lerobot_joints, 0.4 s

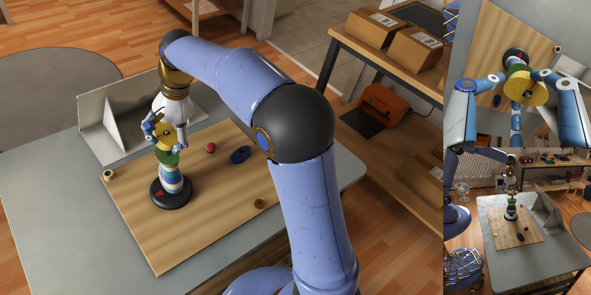R joints -1 20 -22 92 15 67 -5, 523 -109 261, 9 8 -99, 93 -36 5, 53, tips 0 -32 145, 32 15 146, -33 16 146. Torso joints 503. Base. Camera 115 278 861, 37 -56 -74, -79 -61 6
{"j1.pos": -0.9, "j2.pos": 20.1, "j3.pos": -22.3, "j4.pos": 91.6, "j5.pos": 15.0, "j6.pos": 67.3, "j7.pos": -4.5, "grip.pos": 37, "thumb_x.pos": 0.0, "thumb_y.pos": -31.7, "thumb_z.pos": 145.3, "index_x.pos": 31.7, "index_y.pos": 15.2, "index_z.pos": 146.0, "middle_x.pos": -32.6, "middle_y.pos": 15.9, "middle_z.pos": 146.1, "t1.pos": 502.7, "forward.pos": 0.0, "left.pos": 0.0, "turn_left.pos": 0.0}

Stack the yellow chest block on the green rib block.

{"j1.pos": -0.5, "j2.pos": 21.6, "j3.pos": -21.8, "j4.pos": 95.3, "j5.pos": 15.9, "j6.pos": 62.2, "j7.pos": -5.9, "grip.pos": 27, "thumb_x.pos": 0.0, "thumb_y.pos": -31.8, "thumb_z.pos": 145.4, "index_x.pos": 24.2, "index_y.pos": 14.2, "index_z.pos": 145.0, "middle_x.pos": -25.6, "middle_y.pos": 14.6, "middle_z.pos": 144.9, "t1.pos": 502.7, "forward.pos": 0.1, "left.pos": 0.2, "turn_left.pos": 0.0}
